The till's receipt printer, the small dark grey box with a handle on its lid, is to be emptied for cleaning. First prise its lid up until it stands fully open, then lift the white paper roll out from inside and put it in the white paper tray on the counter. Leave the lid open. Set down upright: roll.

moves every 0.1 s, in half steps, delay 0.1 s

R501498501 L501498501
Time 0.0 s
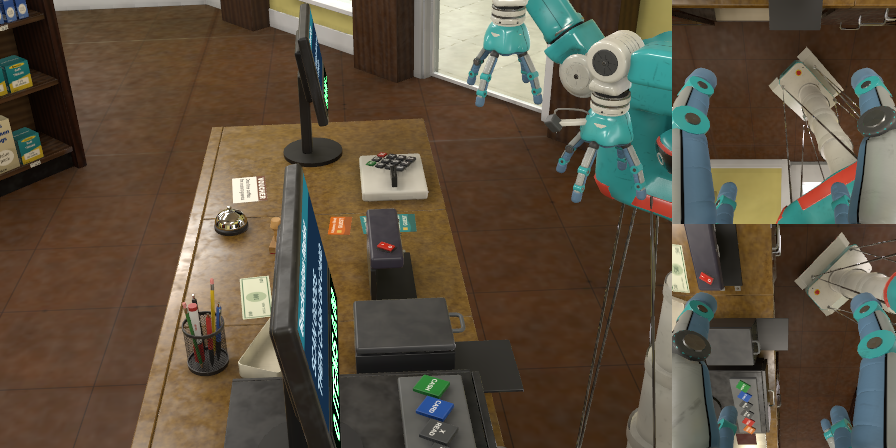C531 R571656628500600500572500430126t500427623i572500623m500572623r428500623e580605700 L602674572500600500428500570126t500573623i573500623m500427623r427500623e660621528

R501502501 L501502501
R501512501e516502499 L501512501e497522497
R501524501e527510496 L501524501e496540496
R503534500e527520496 L503536500e496552496
R500546500e523526495 L500546500e496554496
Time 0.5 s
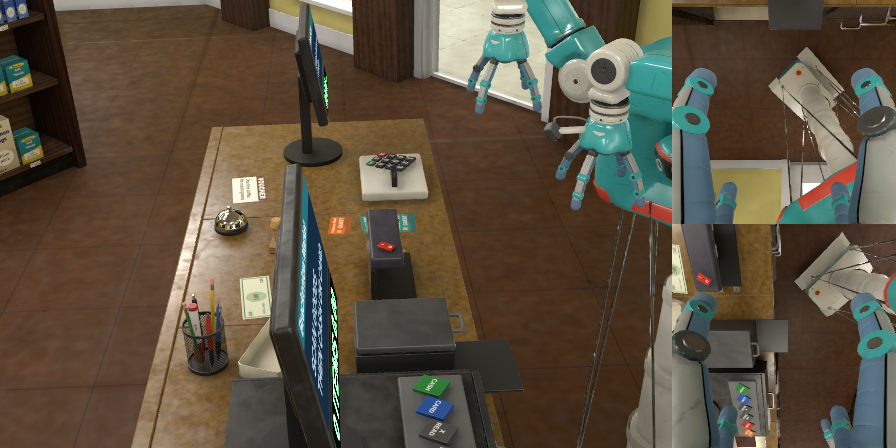C531 R571661628500600501572500430126t500427623i572500623m500572623r428500623e584607700 L603680572500600500428500570126t500573623i573500623m500427623r427500623e659628527

R500552500e520528495 L501554501e494558494
R501546501e516530496 L501546501e496552496
R501536501e511532497 L501534501e499544499
R501534501e511532497 L501534501e499544499
R501536501e511532497 L501538501e499546499
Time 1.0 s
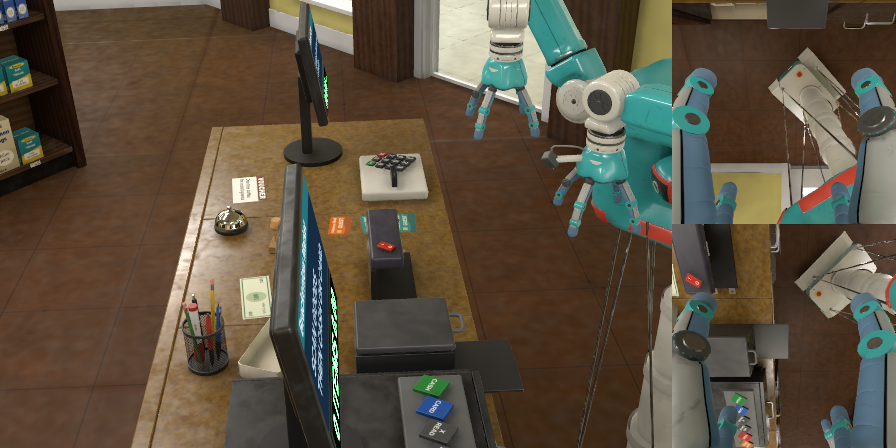C531 R571674628500600500572500430126t500427623i572500623m500572623r428500623e588615699 L603692572500600500428500570126t500573623i573500623m500427623r427500623e658642526

R501538501e511534497 L500538500e499546499
R501540501e513534496 L500538500e497546497
R501538501e510534496 L501536501e497546497
R501538501e510532496 L501538501e497546497
R500534500e510532496 L501536501e499542499
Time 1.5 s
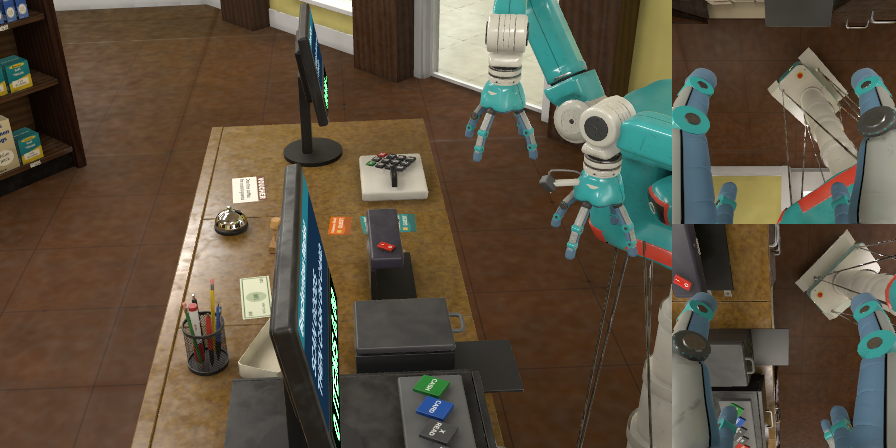C531 R571686628500600501572500430126t500427623i572500623m500572623r428500623e591624698 L602704572500600500428500570126t500573623i573500623m500427623r427500623e658655526

R500532500e509536497 L501534501e499542499
R501528501e506540500 L501528501e499542499
R501518501e503532500 L500516500e499534499
hold
L501498501
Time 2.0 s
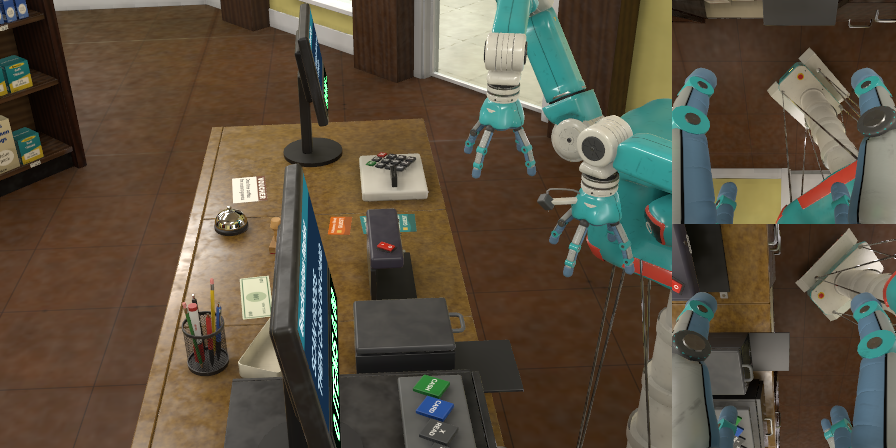C531 R571692628500600501572500430126t500427623i572500623m500572623r428500623e592633697 L602710572500600500428500570126t500573623i573500623m500427623r427500623e657663525

hold
hold
hold
R476516507490494507500t500506500i494500500m500494500r506500500e463532531
R449532511480486511500t500512500i488500500m500488500r512500500e428568558
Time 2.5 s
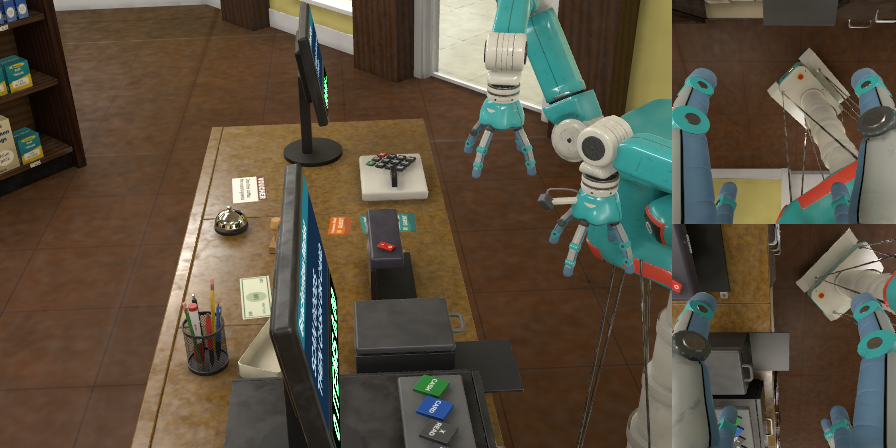C531 R569693628498600498573500431126t500429623i571500624m500571624r429500624e589635700 L603710572500600500428500570126t500573623i573500623m500427623r427500623e657663525

R438542510473484512500t500511500i489500500m500489500r511500500e427582563
R439544506474484514500t500509499i490500499m500490499r510500499e440586556
R452540497476484515500t500506499i491500499m500491499r509500499e448586547
R461538491476482515500t500505500i496500500m500496500r504500500e471564536
R465538487474482514500i498500500m500498500r502500500e505520526
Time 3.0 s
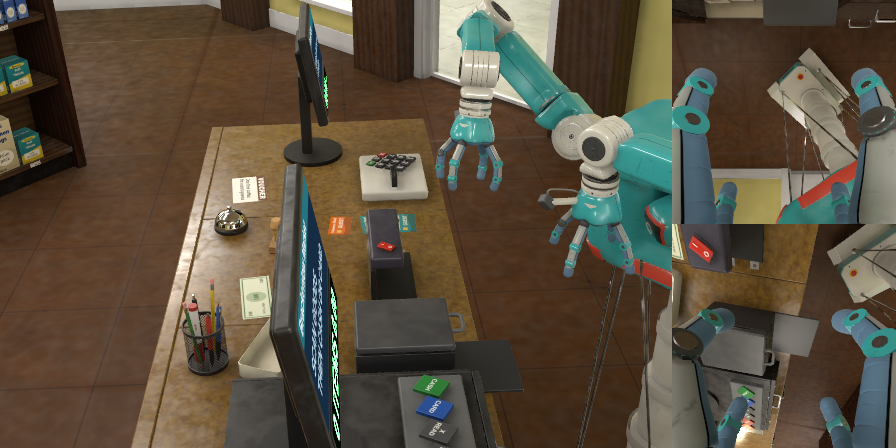C531 R554705628488596473583494445098t500444623i555500623m500555623r445500623e574656714 L602710572500600500428500570126t500573623i573500623m500427623r427500623e657663525

R469538483473484515500t500507502i481500500m500481500r519500500
R473540478474484517500t500501500i498500500m500498500r502500500
R476542473474482517500t500502500i496500500m500496500r504500500
R481542466474482514500t500499499i507500500m500507500r493500500
R489540460474484514500
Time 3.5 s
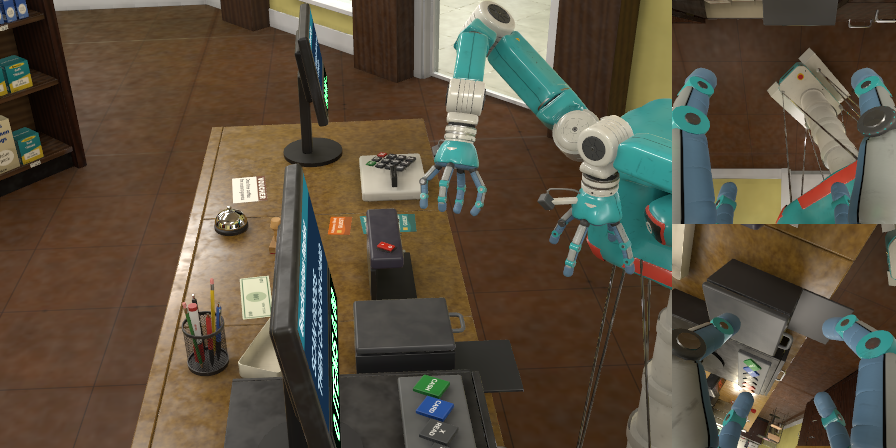C531 R547716620483584448592494461088t500447624i549500624m500549624r451500624e576657716 L602710572500600500428500570126t500573623i573500623m500427623r427500623e657663525

R496540456473484515500
R501540452473482515500
R506540446473482515500
R512540441472484514500
R518538435472482514500
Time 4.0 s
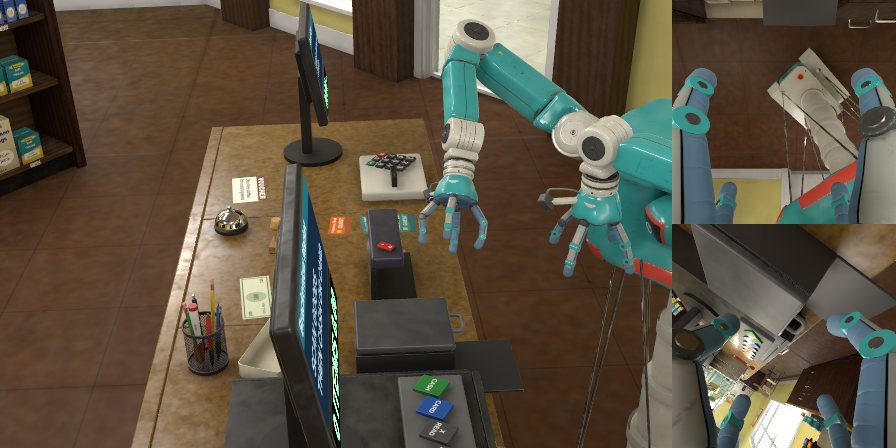C531 R548727605483565426597499477092t500447623i552500624m500552624r448500624e564670714 L602710572500600500428500570126t500573623i573500623m500427623r427500623e657663525

R522538434473482515500
R522534437477484514500
R521528444480488514500
R515516463487492510500
hold
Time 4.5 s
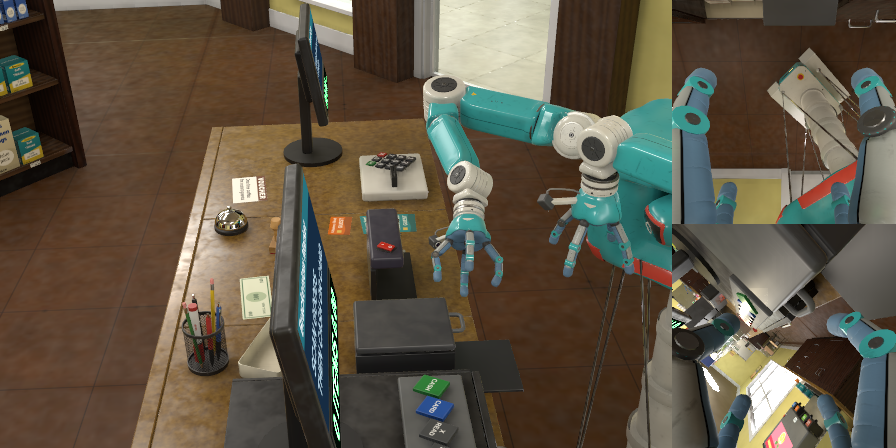C531 R553735590488547413599506490092t500447623i552500624m500552624r448500624e553698707 L602710572500600500428500570126t500573623i573500623m500427623r427500623e657663525

hold
hold
R500498500
hold
R499504496
R493520484
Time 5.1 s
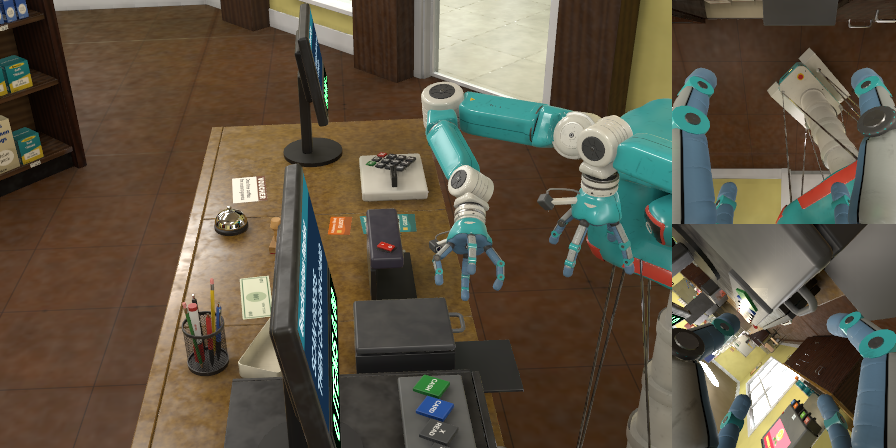C531 R553735589488547413599507490092t500447623i552500624m500552624r448500624e553699707 L602710572500600500428500570126t500573623i573500623m500427623r427500623e657663525

R486534472
R484538460e484554463
R485532456e484548457
R488522459e486540460
R492508469e491526467
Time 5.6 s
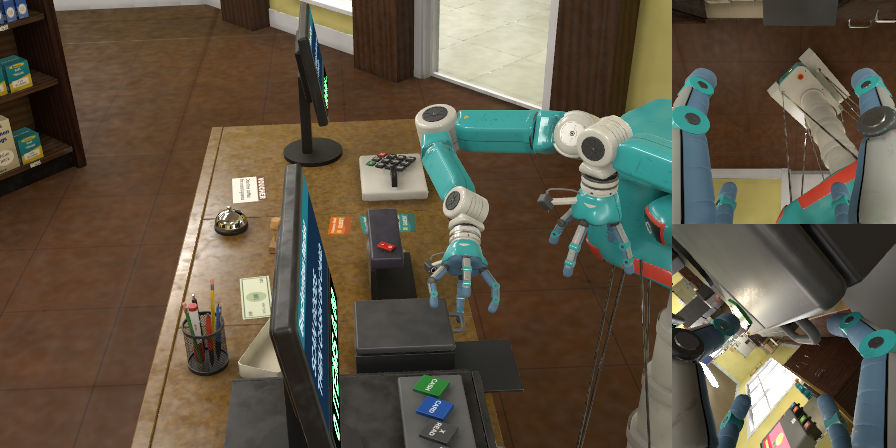C531 R549744580488547412599507491092t500447623i552500624m500552624r448500624e549712697 L602710572500600500428500570126t500573623i573500623m500427623r427500623e657663525

R496488484e493502484
R500470497e496484496
R503464503e497480503
R503462500e496476499
R504456499504498501500i497500500e492462494
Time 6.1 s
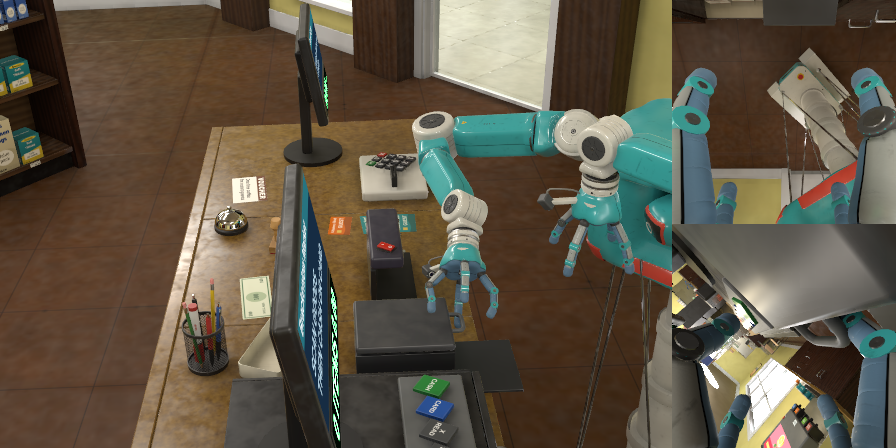C531 R548740576488547413599507490092t500447623i558500623m500552624r448500624e547709695 L602710572500600500428500570126t500573623i573500623m500427623r427500623e657663525

R503440497508496506500i491500500e489446489
R499426499518494507500
R489420491524492507500
R476410487527490510500
R463404485531488512500i497500501
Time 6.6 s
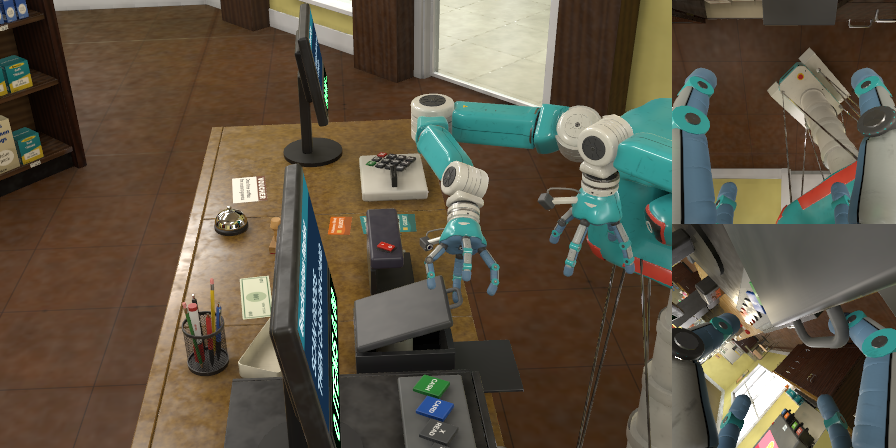C531 R547724575490558419599513497092t500447623i553500623m500552624r448500624e544693689 L602710572500600500428500570126t500573623i573500623m500427623r427500623e657663525

R451406487532486513500
R439414486531486512500
R428426486531486512500
R417440486532486513500
R407454487532486513500i499500500
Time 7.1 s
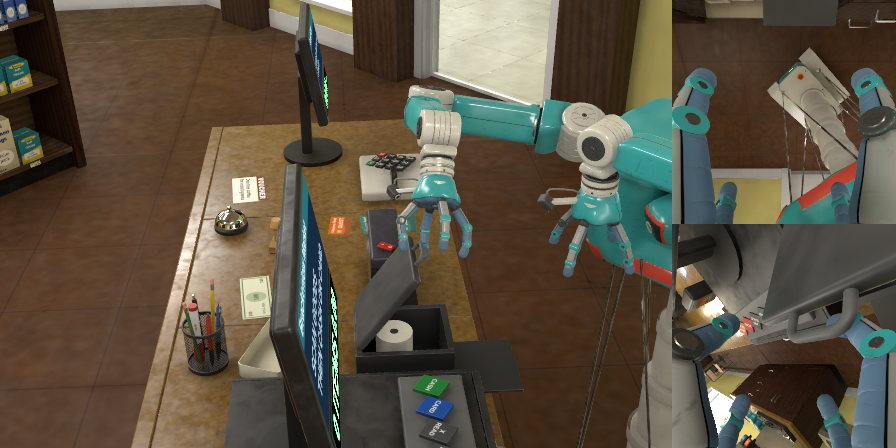C531 R530702571491578438596523515092t500447623i552500623m500552624r448500624e541683670 L602710572500600500428500570126t500573623i573500623m500427623r427500623e657663525

R404468490530488513500
R408482494525490512500
R419492497521492510500
R438498499517494509500i501500500
R452502499513496507500
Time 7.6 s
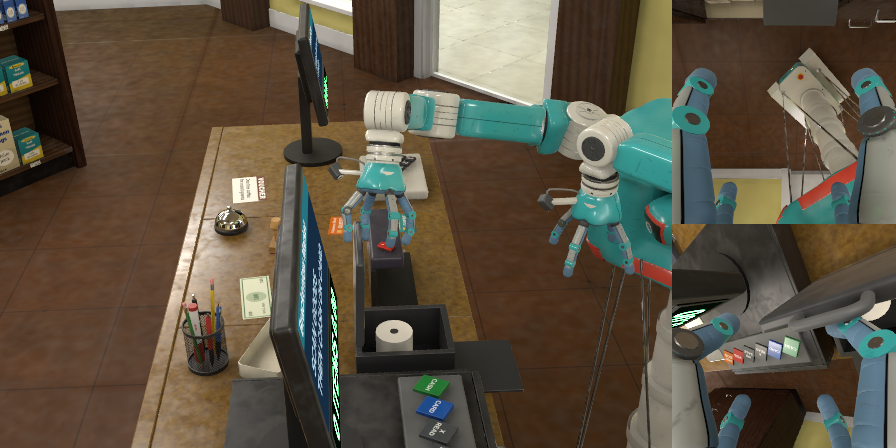C531 R506697569488590458591526531092t500447623i551500623m500552624r448500624e543677650 L602710572500600500428500570126t500573623i573500623m500427623r427500623e657663525

R463502499508498506500
R484498501507498504500i502500500
R521488505
R548488512509500497500
R562500526518500493500
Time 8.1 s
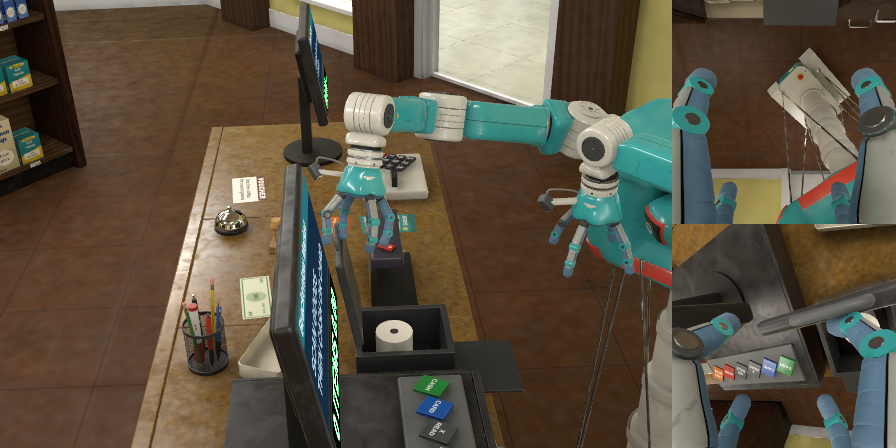C531 R504696569486592464590527535092t500447623i553500623m500552624r448500624e544675647 L602710572500600500428500570126t500573623i573500623m500427623r427500623e657663525

R562520535526500489500
R548550537528500489500
R532566536526500489500
R521560530520500492500
R514542523514500495500
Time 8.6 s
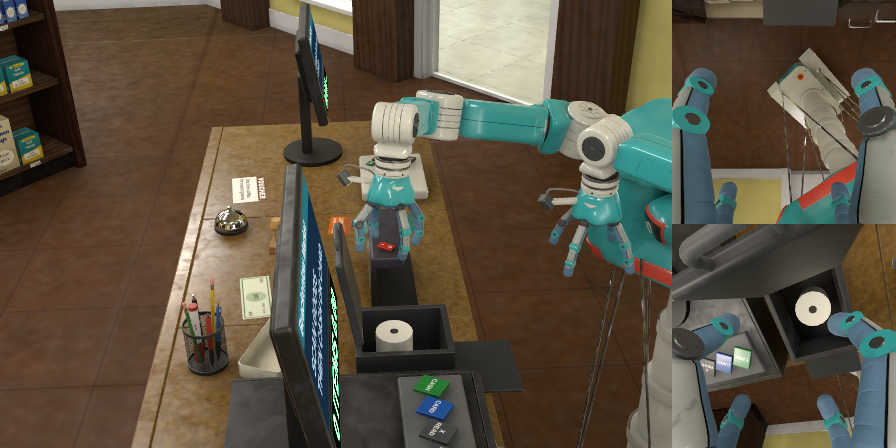C531 R516708579495599486592510539092t500447623i553500623m500552624r448500624e542679651 L602710572500600500428500570126t500573623i573500623m500427623r427500623e657663525

R508520511
hold
hold
hold
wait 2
R501494501
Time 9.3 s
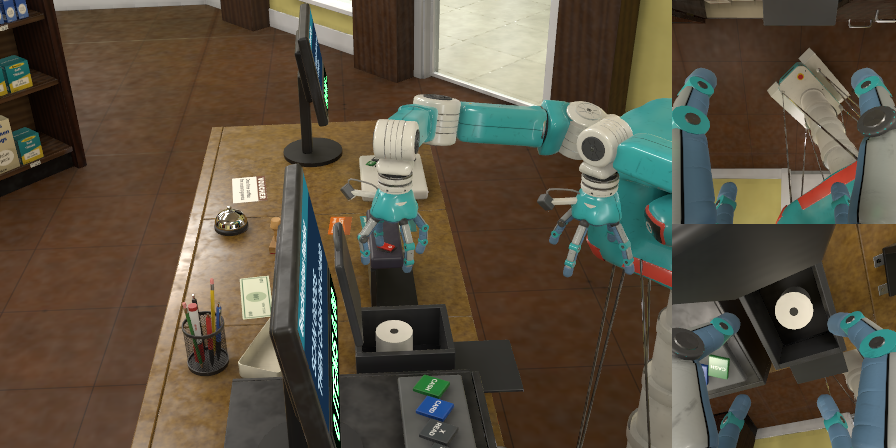C531 R517712581496600491592507539092t500447623i553500623m500552624r448500624e542680651 L602710572500600500428500570126t500573623i573500623m500427623r427500623e657663525

R503492503
hold
hold
hold
R506520500508494509500
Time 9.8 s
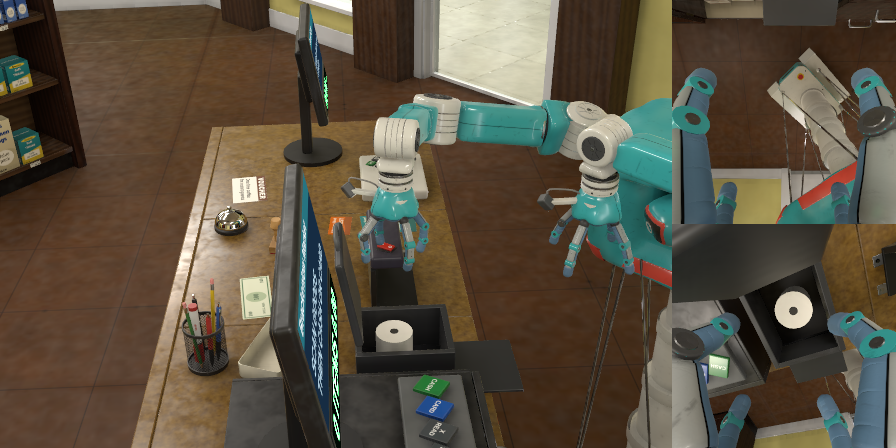C531 R517712581496599491592507539092t500447623i553500623m500552624r448500624e542679651 L602710572500600500428500570126t500573623i573500623m500427623r427500623e657663525

R508544500518486519500
R510560502524484522500
R511564503524484522500
R513572504521484522500
R511578506520486520500
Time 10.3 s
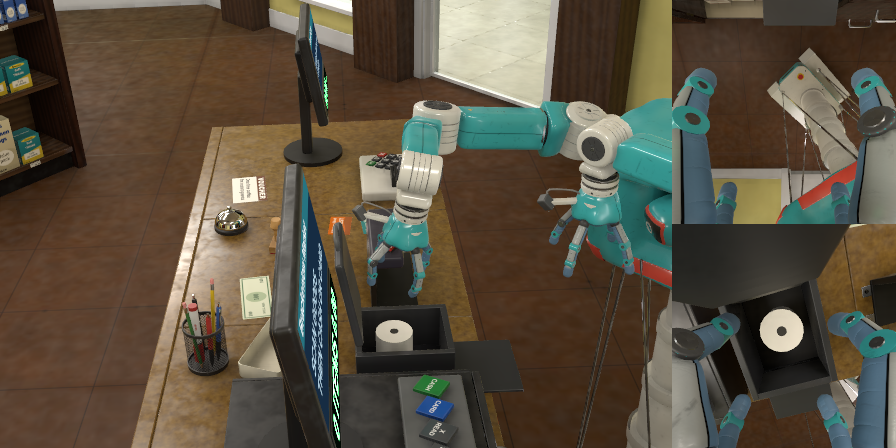C531 R519728582478597508583515554092t500447623i553500623m500552624r448500624e542684649 L602710572500600500428500570126t500573623i573500623m500427623r427500623e657663525

R510570504515490516500
R508556503511492511500
R504530504
hold
R501496501500500500500
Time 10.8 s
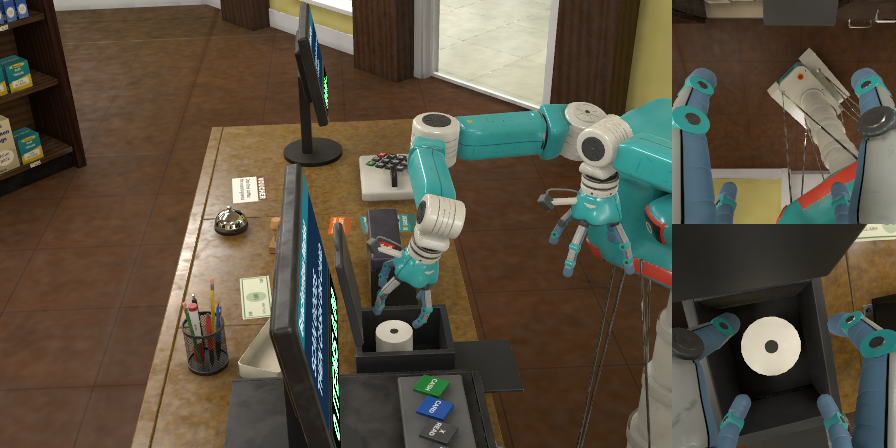C531 R520741583469594515578517560092t500447623i553500623m500552624r448500624e542689647 L602710572500600500428500570126t500573623i573500623m500427623r427500623e657663525

hold
Rt500492500i509500500m500491500r490500500
Rt500491500i510500499m500487499r492500500
Rt500492500i519500495r493500500
Rt500493500i518500494m500494500r494500500
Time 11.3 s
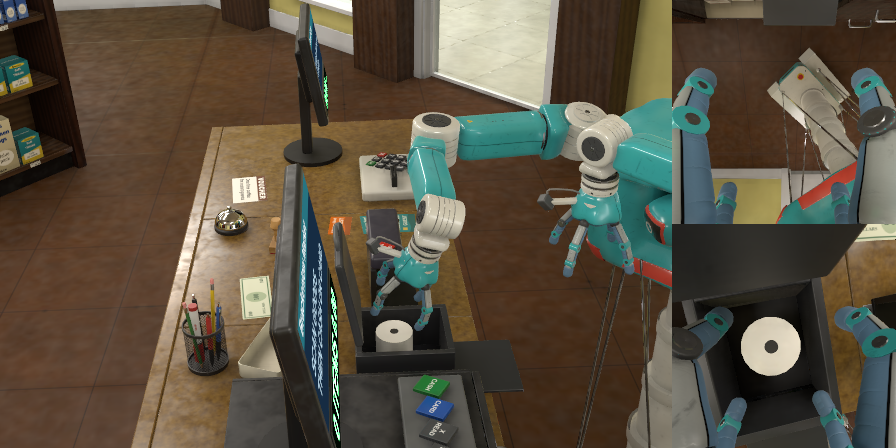C531 R520741582469594515578517560090t500439623i563500622m500542623r440500624e542689647 L602710572500600500428500570126t500573623i573500623m500427623r427500623e657663525

Rt500494500i518500493r494500500
R501498501i515500494r494500500
Rt500499500i511500495r494500499
Rt500501500i509500496r494500499
Ri507500496r494500499
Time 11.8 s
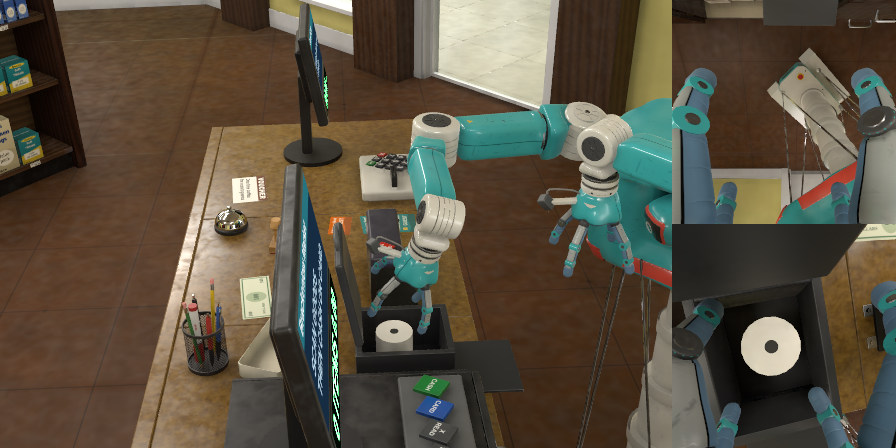C531 R520741582469594515578517560093t500433623i585500614m500540623r431500623e542689647 L602710572500600500428500570126t500573623i573500623m500427623r427500623e657663525

Ri506500497r495500499
Ri506500497r496500499
Ri505500497
Ri505500497
R501500501i505500497
R500516503500498503500t500499500i504500497
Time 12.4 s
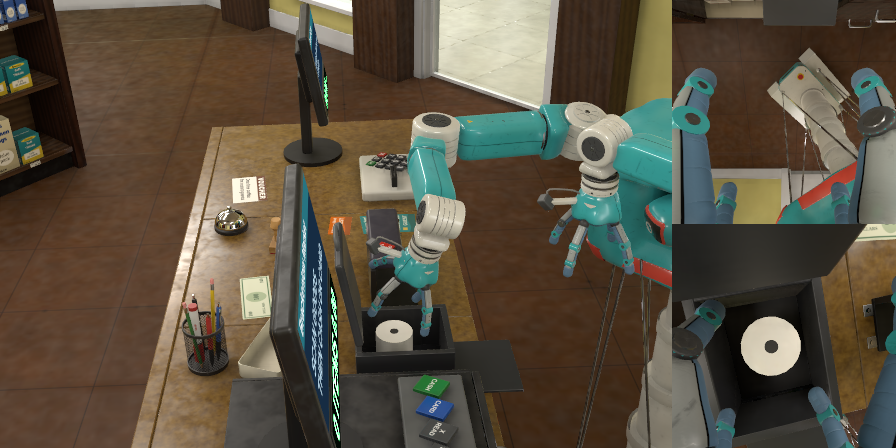C531 R521741582469594515578517560093t500434623i594500609m500540623r425500622e542689647 L602710572500600500428500570126t500573623i573500623m500427623r427500623e657663525

R501536504501494504500
R501550504t500499500i501500499
R501554504500498503500i504500496
R501550501
R501544501i502500498
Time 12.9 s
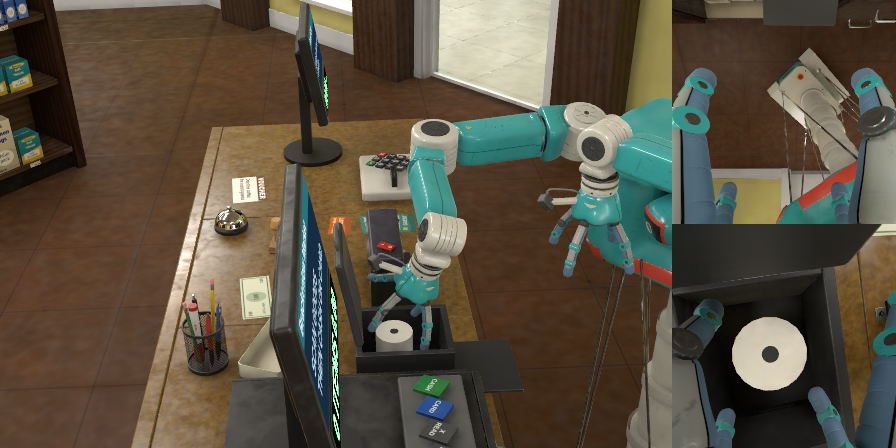C531 R520751583466593515576518562094t500433623i598500607m500540623r425500622e541694647 L602710572500600500428500570126t500573623i573500623m500427623r427500623e657663525

R500536503
R501528501
R501514501
hold
hold
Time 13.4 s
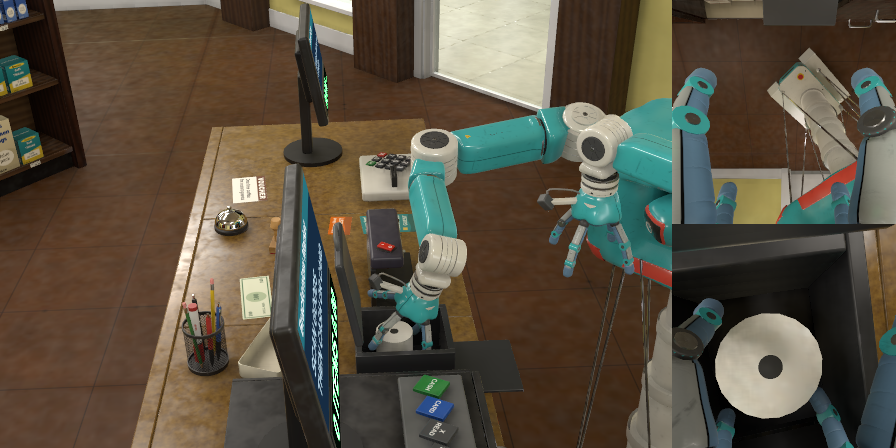C531 R520761583466593514576518562094t500433623i600500605m500540623r425500622e542699647 L602710572500600500428500570126t500573623i573500623m500427623r427500623e657663525

hold
Rt500514501m500490501
hold
Rt500513500m500490500
Rt500507499m500489499
Rt500509498m500490499
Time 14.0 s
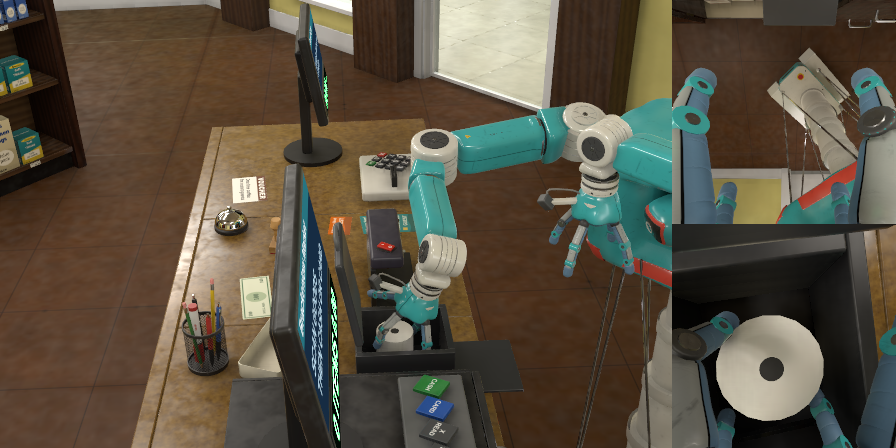C531 R520761583466593514576518562069t500448624i600500605m500529624r425500622e542699647 L602710572500600500428500570126t500573623i573500623m500427623r427500623e657663525

Rt500510497m500489499
Rt500512497m500488498
Rt500512498
Rt500512500
Rt500511502
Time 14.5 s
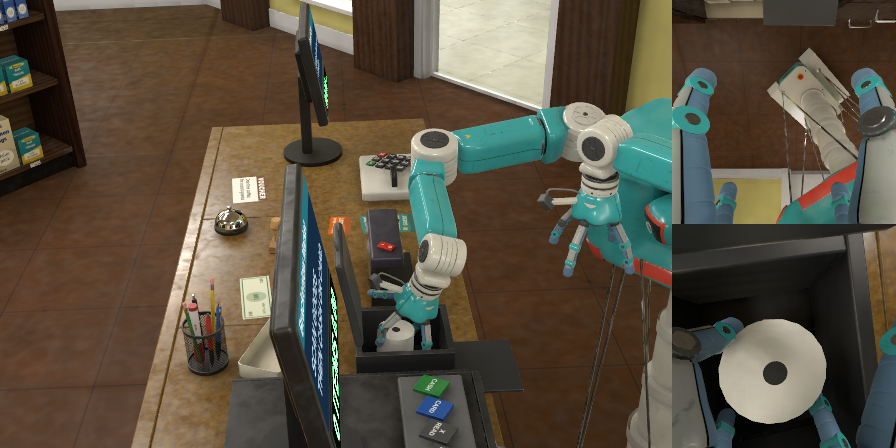C531 R520760583466593514576518562065t500451621i600500605m500529626r425500622e542699647 L602710572500600500428500570126t500573623i573500623m500427623r427500623e657663525

Rt500511504
hold
R501498501
R501484501
R503466503
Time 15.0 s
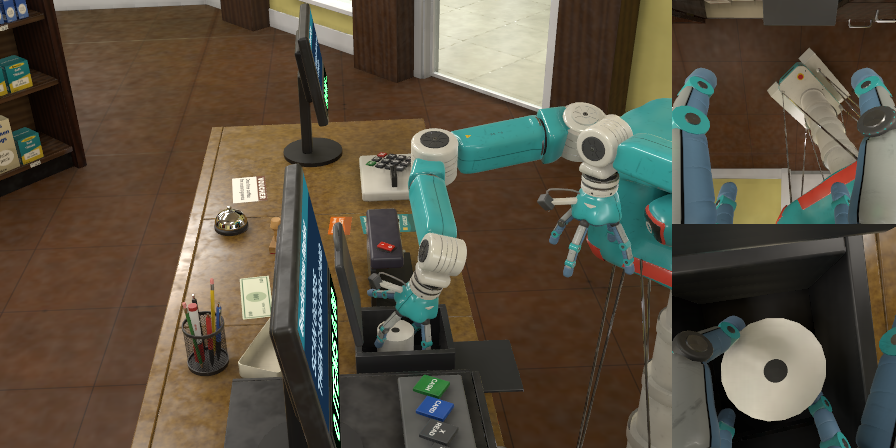C531 R520759583466593515576518562066t500452625i600500605m500531626r425500622e542698647 L602710572500600500428500570126t500573623i573500623m500427623r427500623e657663525

R501444501
R503426500
R503416500
R501414501
R501422501
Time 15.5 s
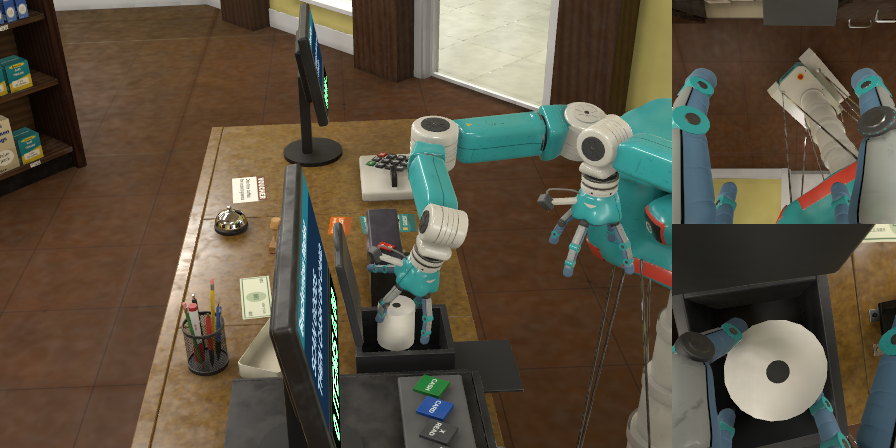C531 R520741583466593514576518562066t500453626i600500605m500532627r425500622e542689648 L602710572500600500428500570126t500573623i573500623m500427623r427500623e657663525

R501432501
R501458501
hold
hold
hold
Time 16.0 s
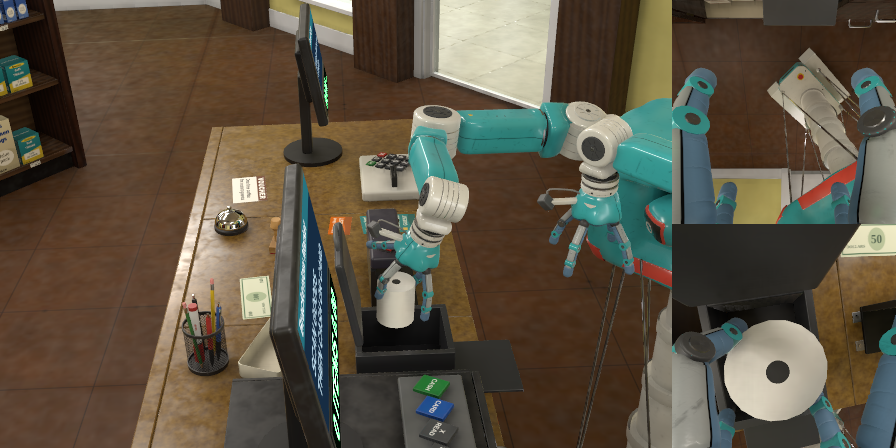C531 R520732583466593515576518562066t500453626i600500605m500532627r425500622e542685648 L602710572500600500428500570126t500573623i573500623m500427623r427500623e657663525

hold
hold
hold
R503498503
hold
hold
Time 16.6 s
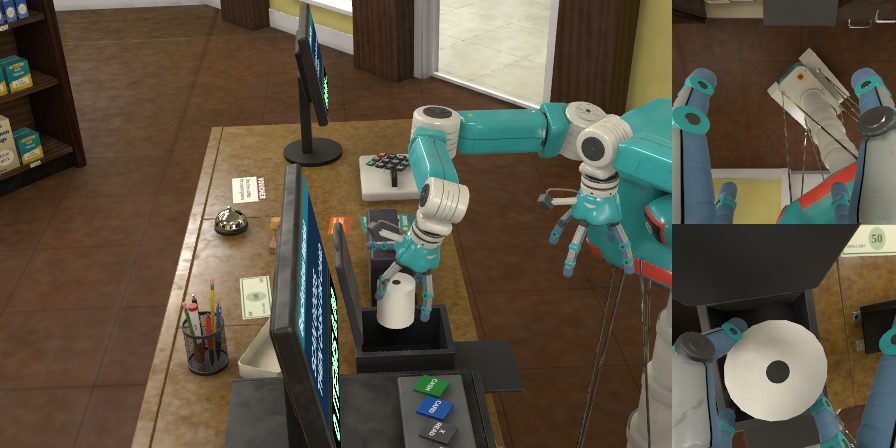C531 R520733583466593515576518562066t500453626i600500605m500532627r425500622e542686648 L602710572500600500428500570126t500573623i573500623m500427623r427500623e657663525

hold
R502488528500492500500
R502480559500486500500
R499474585500480500500e496474593
R493472596500476500500
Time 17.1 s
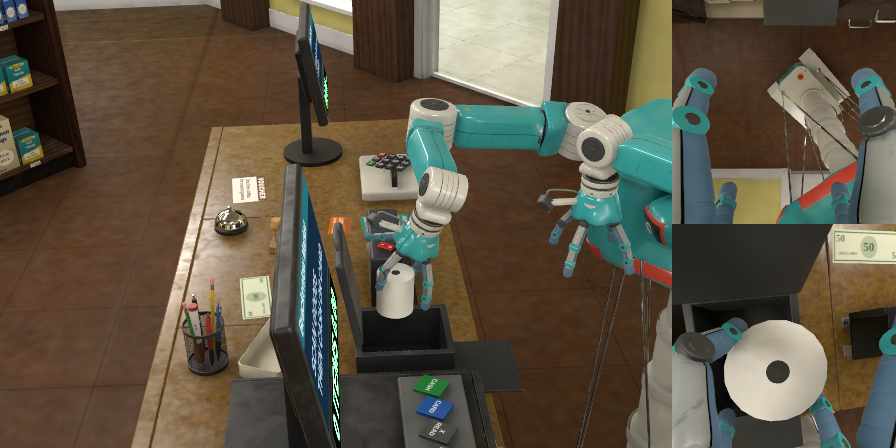C531 R520730594464593511570518569066t500453626i600500605m500532627r425500622e541683660 L602710572500600500428500570126t500573623i573500623m500427623r427500623e657663525

R479472596500474500500
R465476593500472500500
R449482586500472500500
R434486575500472500500
R421490563500472500500
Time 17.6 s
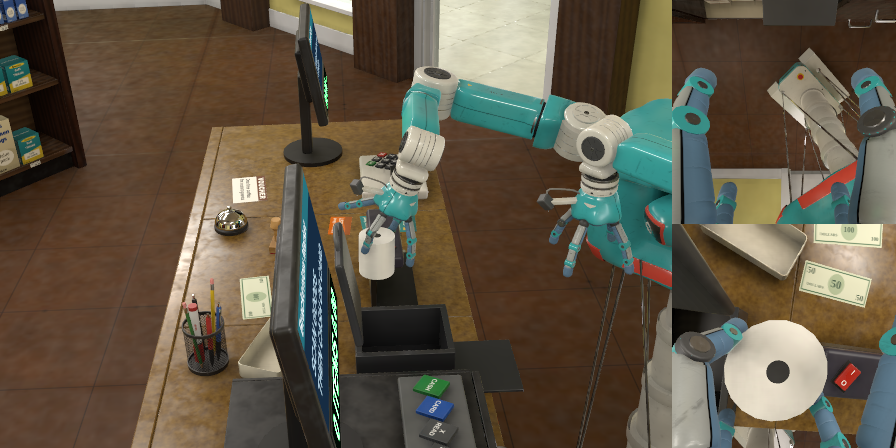C531 R508725617463593502549518585066t500453626i600500605m500532627r425500622e545678687 L602710572500600500428500570126t500573623i573500623m500427623r427500623e657663525

R413496551500472500500
R409506536500470500500
R409516521500468500500
R415530502500468500500
R422540483500470503500
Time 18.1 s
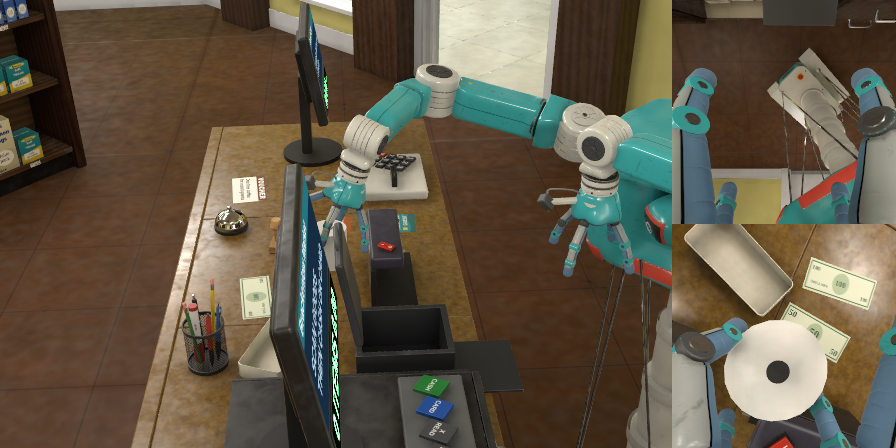C531 R484729625465593491524518595066t500453626i600500605m500532627r425500622e545682688 L602710572500600500428500570126t500573623i573500623m500427623r427500623e657663525

R434548467500472503500
R443550455501474501500
R454552450500476500500
R460550450499478501500
R468542459500482503500
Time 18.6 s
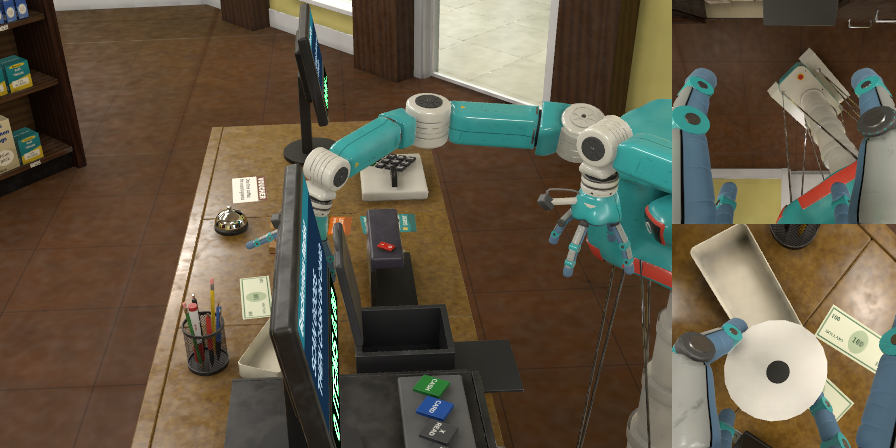C531 R468744613467593483501518598066t500453626i600500605m500532627r425500622e540692670 L602710572500600500428500570126t500573623i573500623m500427623r427500623e657663525

R478528469500488503500
R489512483500494500500
R497500497500498500500
hold
R503494503
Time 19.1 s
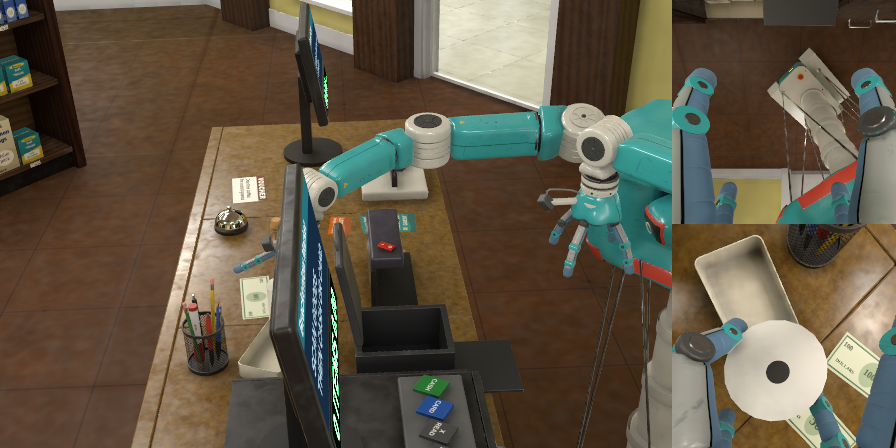C531 R465749608468593481495518598066t500453626i600500605m500532627r425500622e540696662 L602710572500600500428500570126t500573623i573500623m500427623r427500623e657663525

hold
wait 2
R501494501
hold
R503494500
hold
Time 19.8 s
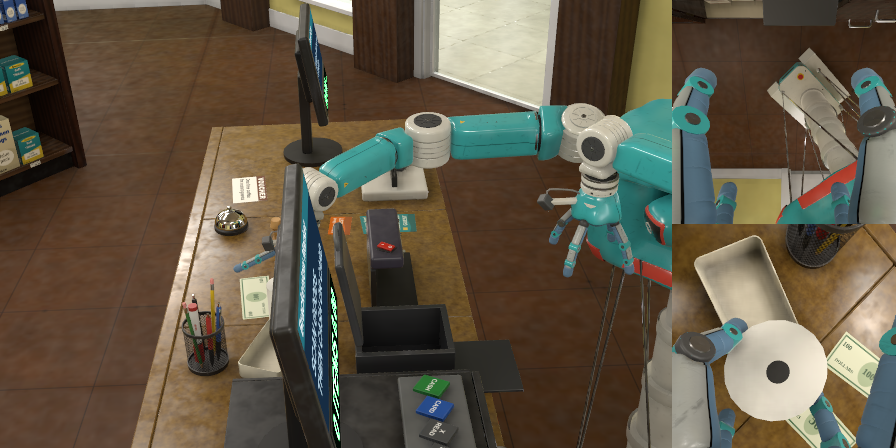C531 R465749608468593481495518598066t500453626i600500605m500532627r425500622e540696662 L602710572500600500428500570126t500573623i573500623m500427623r427500623e657663525

hold
R503516500
R501538499
R501550499
R501544501
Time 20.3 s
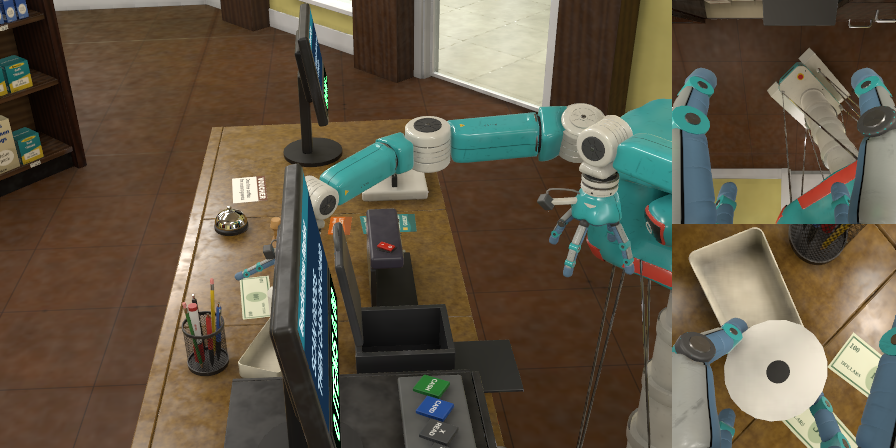C531 R465756608468593481495518598066t500453626i600500605m500532627r425500622e540699661 L602710572500600500428500570126t500573623i573500623m500427623r427500623e657663525

R501532501
R501520501
R503508500
hold
hold
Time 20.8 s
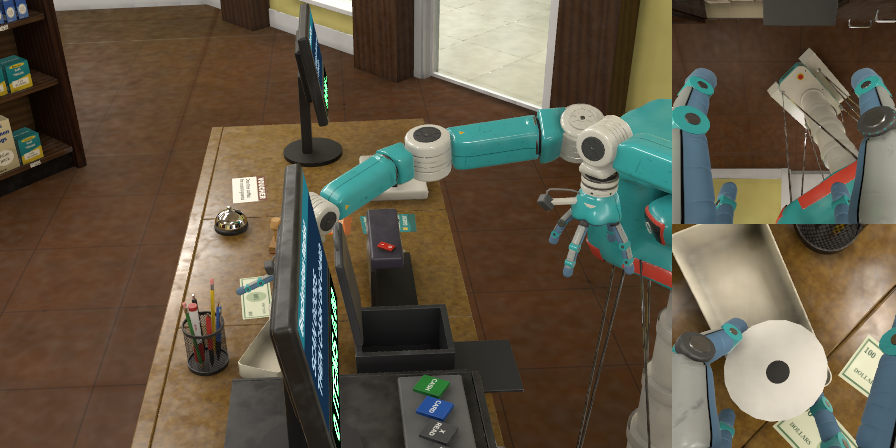C531 R465762608468593481495518598066t500453626i600500605m500532627r425500622e540702661 L602710572500600500428500570126t500573623i573500623m500427623r427500623e657663525

hold
Rt500482498m500508500
Rt500476495m500513500
Rt500474493
Rt500485496m500506499
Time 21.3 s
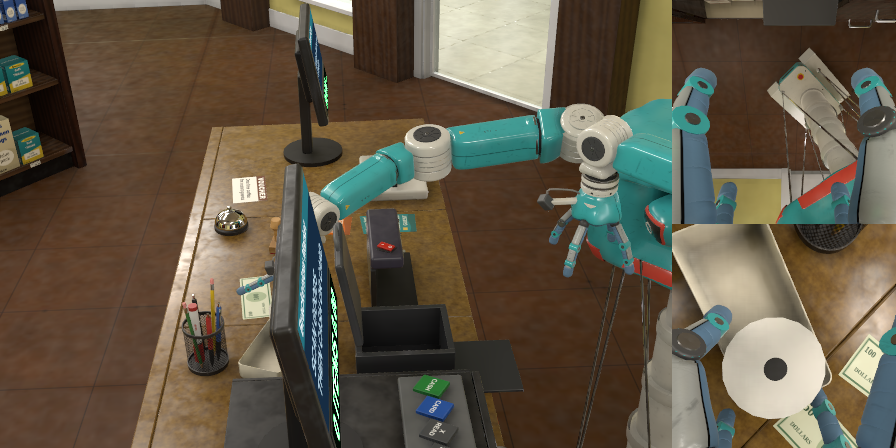C531 R465762608468593481495518598097t500431622i600500605m500541627r425500622e540702661 L602710572500600500428500570126t500573623i573500623m500427623r427500623e657663525

Rt500496500m500500498
Rt500503503
Rt500506503m500498498
Rt500506502
Rt500505501
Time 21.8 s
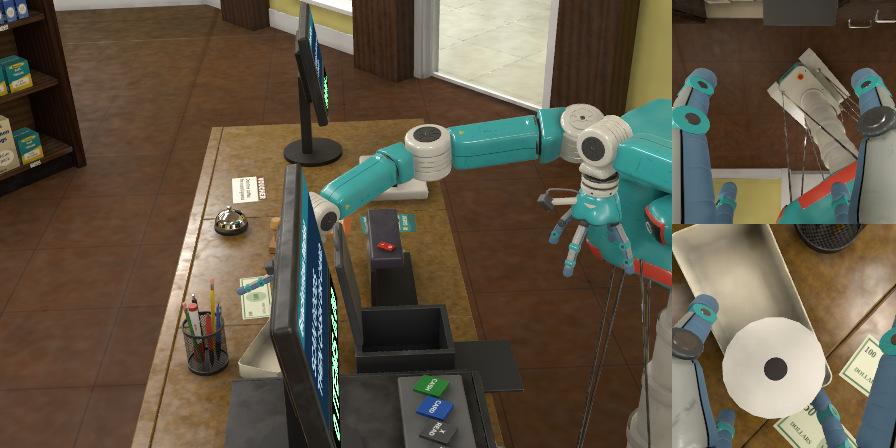C531 R465762608468593481495518598096t500431623i600500605m500540624r425500622e540702661 L602710572500600500428500570126t500573623i573500623m500427623r427500623e657663525

Rt500503500m500500499
hold
hold
R501474501
R501448501t500499500
R506426503
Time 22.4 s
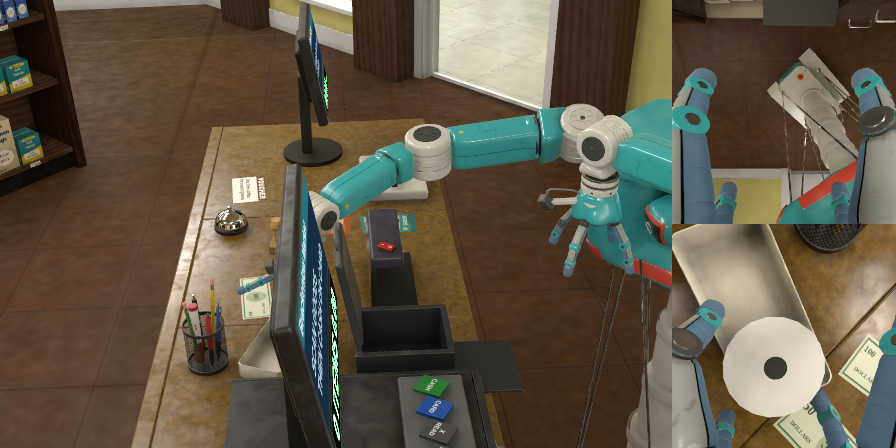C531 R465759608468593481495518598093t500434623i600500605m500540623r425500622e540700661 L602710572500600500428500570126t500573623i573500623m500427623r427500623e657663525

R514416506
R524408510
R534408512
R534418512
R528436512e507464530
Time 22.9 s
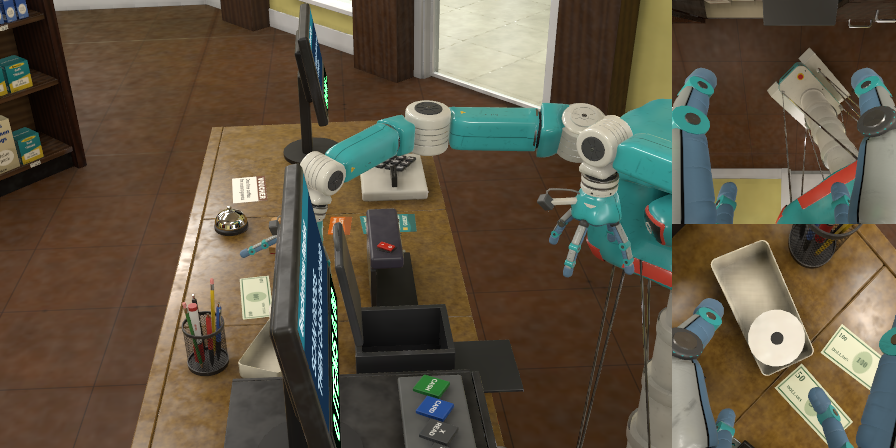C531 R471736610467593481495518598094t500433623i600500605m500540623r425500622e541688671 L602710572500600500428500570126t500573623i573500623m500427623r427500623e657663525

R515464507e505478517
R506486503e503494506
hold
hold
hold
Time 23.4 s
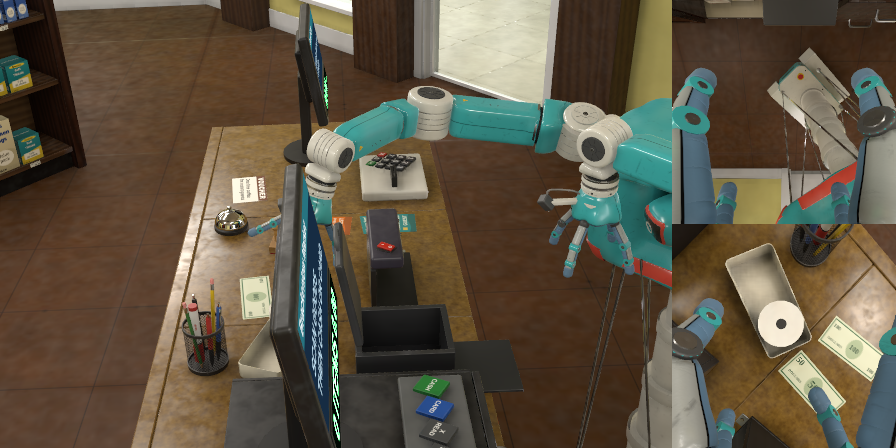C531 R474730611468593481495518598094t500433623i600500605m500540623r425500622e541686673 L602710572500600500428500570126t500573623i573500623m500427623r427500623e657663525

hold
hold
hold
hold
hold
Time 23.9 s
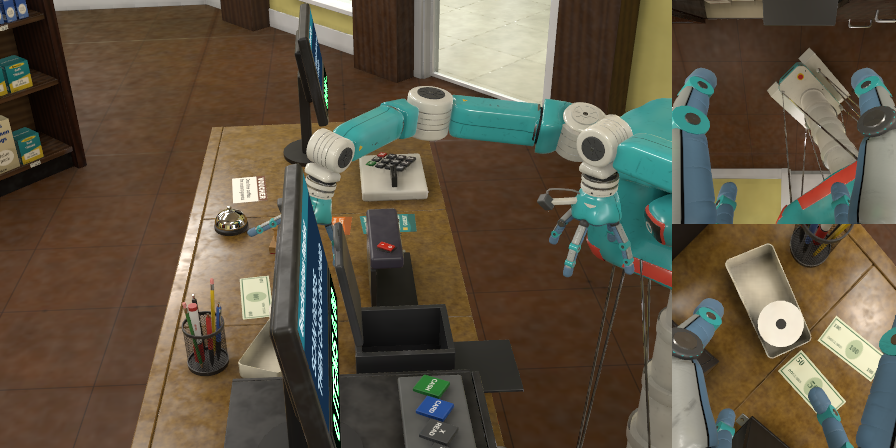C531 R473730611468593481495518598094t500433623i600500605m500540623r425500622e541685673 L602710572500600500428500570126t500573623i573500623m500427623r427500623e657663525

hold
hold
hold
hold
hold
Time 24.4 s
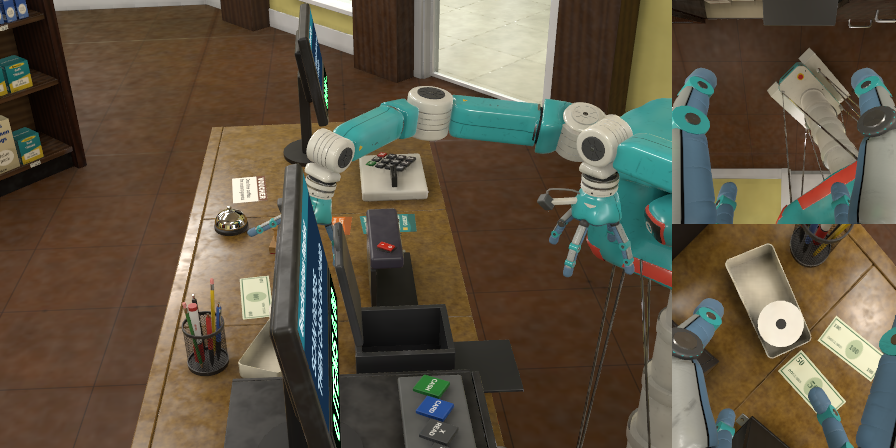C531 R473730611468593481495518598094t500433623i600500605m500540623r425500622e541685673 L602710572500600500428500570126t500573623i573500623m500427623r427500623e657663525

done
